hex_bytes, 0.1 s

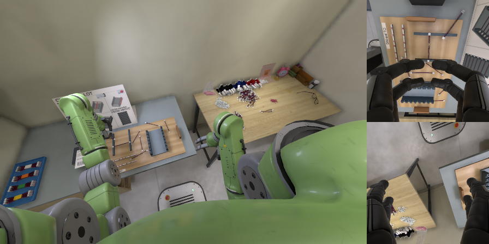R 148 597 229, 0 100 10, -100 0 3, 126, tips 18 -79 144, 18 78 144, -18 78 144, -18 -78 144. L -428 627 315, 0 100 0, -32 0 95, 11, tips 18 13 131, 18 -14 131, -18 -14 131, -18 14 131. Base. Camera 823, 0 85 53, 100 0 0

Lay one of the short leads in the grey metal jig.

8068008328008008000008008008008008008008008008008008008008007FF83F800800800E9E800800800800800800800800800800800800800800800
